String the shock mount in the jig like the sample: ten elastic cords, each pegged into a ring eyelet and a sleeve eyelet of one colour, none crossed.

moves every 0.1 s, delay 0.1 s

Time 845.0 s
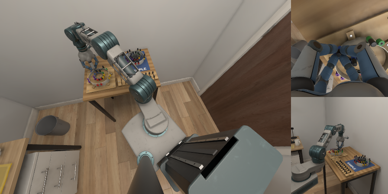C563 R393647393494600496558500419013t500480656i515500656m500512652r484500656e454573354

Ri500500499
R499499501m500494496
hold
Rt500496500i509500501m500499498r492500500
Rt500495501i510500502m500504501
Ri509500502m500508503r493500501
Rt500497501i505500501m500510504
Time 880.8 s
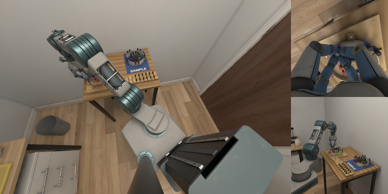C563 R387645369502600496584500555006t500483657i510500657m500508652r487500656e443562331

R500505499t500516492i476501484m500489494r521501488
R500504499t500518490i473501481m500486491r524501485
Rt500520489i470501479m500484489r526501483
Ri471501479r526501483
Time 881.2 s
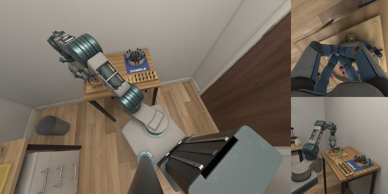C563 R387646369502600496584500555007t500483657i510500657m500508652r487500656e443562331

Rt500523486i466501474m500480486r531501479
R500505499t500528481i459501464m500473478r538501470
R500508499t500529481i458501463m500472477r539501469
R500510499t500529481i458501463m500472477r539501469
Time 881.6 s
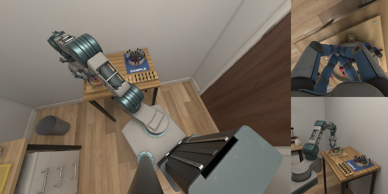C563 R387646369502600496584500555005t500483657i510500657m500508651r487500656e442562331

R500512499i459501463r539501468
R500514499i459501463r539501468
R499514499i459500464r540500467
R499512499
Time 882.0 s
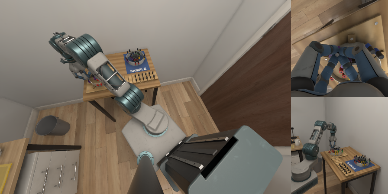C563 R387648369502600496584501555005t500483656i510500657m500507651r487500656e442563332

hold
hold
R499506499t500515492i477500485m500485490r522500486
R499501498t500499500i501500500m500499500r501500500
R498500497t500498500i502500500m500502500r498500500
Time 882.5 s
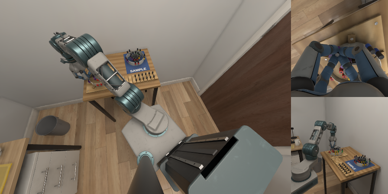C563 R387648369502600496584501555006t500483657i510500657m500508651r487500656e442563332

R497500496m500499500
R496500496m500498499
R497500496t500502500
Ri498500499m500495498
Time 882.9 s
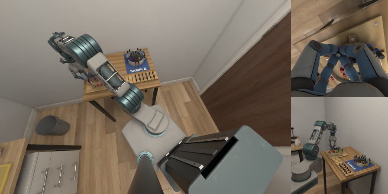C563 R387647368502600496584500555011t500481657i513500658m500511653r484500657e442563331

Ri497500499m500494497r502500499
Ri497500498m500492496
hold
Rt500496500i500500498m500495496r498500499
Ri501500498m500495495
R498500497r498500499
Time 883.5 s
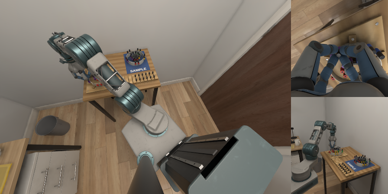C563 R387648368502600496584500555013t500480657i514500656m500513653r483500656e442563331

Ri501500499m500494495
R499499498i501500500m500493495r499500500
Ri501500501m500492495
Rm500491495
hold
Rm500490495
Rt500496500i509500500m500496497r494500501
Ri510500501m500501501
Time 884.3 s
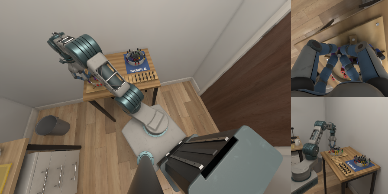C563 R387648368502600496584500555015t500479657i516500657m500513652r482500655e442563331

Rt500496501m500505503r494500502
Rm500507503
R500499499m500508503
Rm500508503
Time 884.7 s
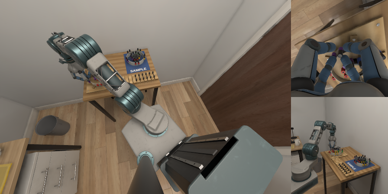C563 R386647368502600496583500555026t500475658i525500657m500519655r475500657e442563331

Rm500507503r499500500
Rm500506502
Rm500505502
hold
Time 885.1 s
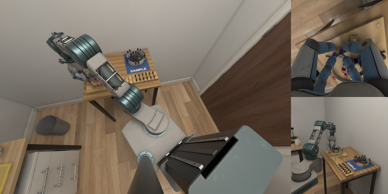C563 R386647367502600496583500555032t500474658i525500658m500526657r475500658e442563331

hold
R501500501
hold
R501500501m500502500
hold
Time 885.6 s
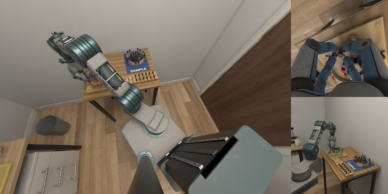C563 R386647368502600496583500555034t500474658i525500658m500527658r474500658e442563331

hold
R507487501500498500500t500488500i512500500m500514500r488500500
R515475501500494500500t500487500i513500500m500517500r487500500
R531480502500488500500m500517499
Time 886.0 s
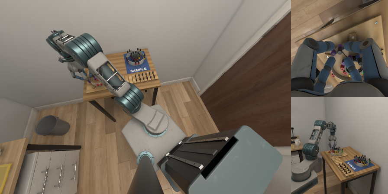C563 R389643368503600496582500557045t500468658i531500658m500532658r469500658e444562331

R545493504500483500500m500510500
R551500505500481500500m500499500e538479497
R552501504500481500500m500495500e538482497
R552502504500481499500m500494500e536484496
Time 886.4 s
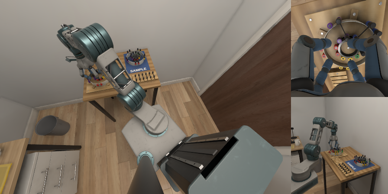C563 R410640370503600497563500578062t500462658i538500658m500542657r462500658e461551328

R552502504500480499500
R552501504500480500500
R552501504500481500500
R552501504500481499500
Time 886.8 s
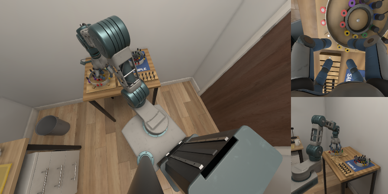C563 R430641371503600499541500591058t500462658i538500658m500539657r461500658e472547326

R552502505500481499500
R552502505499481499500
R552501504499481500500
R552501504500480500500
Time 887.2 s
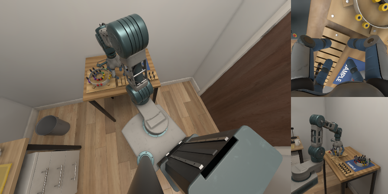C563 R453642374503600500513500599058t500462658i538500658m500538657r461500658e487544323

R551502504500480499500
R547507504500482499500
R540511503500484500500
R529517502500489500500
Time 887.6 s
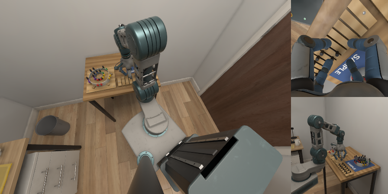C563 R476645375503600501482499598058t500461658i538500658m500538657r461500658e503543319

R517520501500494499500
R506514501
hold
R500500500500500500500
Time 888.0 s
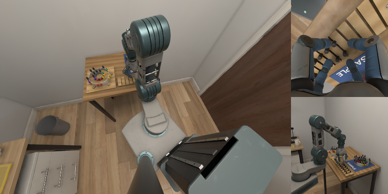C563 R480651376503600501476500597058t500461658i538500658m500538657r461500658e503543322

hold
hold
R500504500
R500508500
R500511500
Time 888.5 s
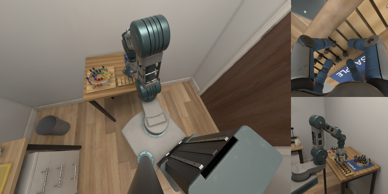C563 R480651376503600501476500597058t500461658i538500658m500538657r461500658e503543323

R500511499
hold
R500502500
hold
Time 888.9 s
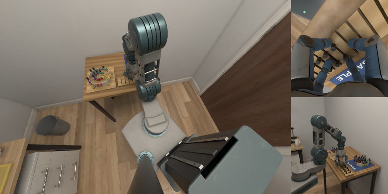C563 R480655376503600501476500597058t500461658i538500658m500538657r461500658e502544325

Rt500505500i495500500m500495500r505500500
hold
Rt500505500i495500500m500495500r505500500
Rt500505500i495500500m500495500r505500500
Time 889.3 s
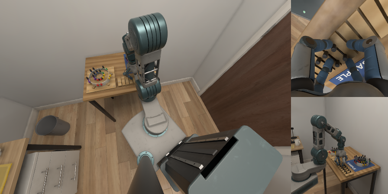C563 R480655376503600501476500597050t500466658i534500658m500535657r465500658e502544325

Rt500505500i495500500m500495500r505500500
Rt500505500i495500500m500495500r505500500
Rt500506500i495500500m500495500r505500500
Rt500506500i495500500m500495500r505500500
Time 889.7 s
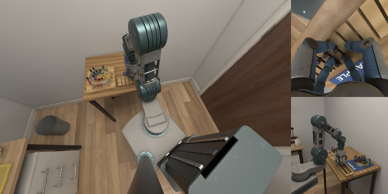C563 R480655376503600501476500597037t500473658i528500658m500528657r472500658e502544325

Rt500506500i495500500m500495500r505500500
Rt500506500i495500500m500495500r505500500
Rt500506500i495500500m500495500r505500500
Rt500506500i495500500m500495500r505500500
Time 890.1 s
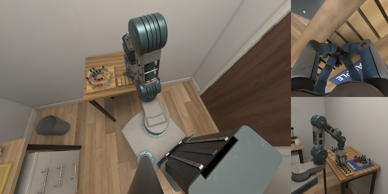C563 R480655376503600501476500597024t500480658i522500658m500523658r478500658e502544325

Rt500506500i495500500m500495500r505500500
Rt500500499i495500500m500500499r505500500
Ri495500500m500500499r505500500
Ri495500500r505500500
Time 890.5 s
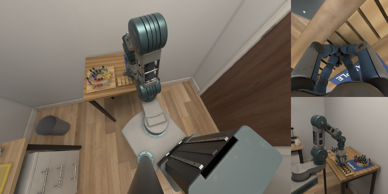C563 R480655376503600501476500597023t500481658i516500658m500523658r483500658e502544325

Ri495500500r505500500
Ri495500500r506500500
Ri498500499m500498499r502500499
Rt500505497i492500495m500491496r508500495
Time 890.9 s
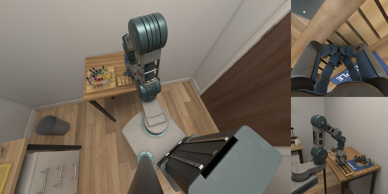C563 R480655376503600501476500597023t500481657i514500659m500523658r486500659e502544325

Rt500509495i486500491m500485493r514500491
Rt500511495i483500490m500483492r517500490
hold
Rt500509496m500485493
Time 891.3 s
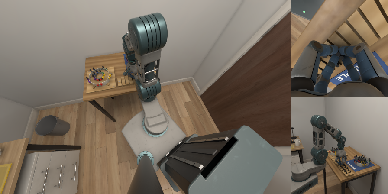C563 R480655376503600501476500597019t500483656i512500657m500521657r488500657e502544325

hold
hold
hold
hold
R499500500
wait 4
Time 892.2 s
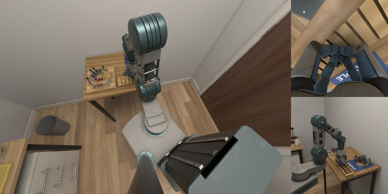C563 R480655376503600501476500597019t500483656i512500657m500521657r488500657e501544325

R500485500t500517491i474500482m500474485r526500482
R499470499500502500500t500526484i462500469m500461473r538500469
R492461498500505500500t500527482i460500466m500459470r540500466
R482460498499508500500t500527482
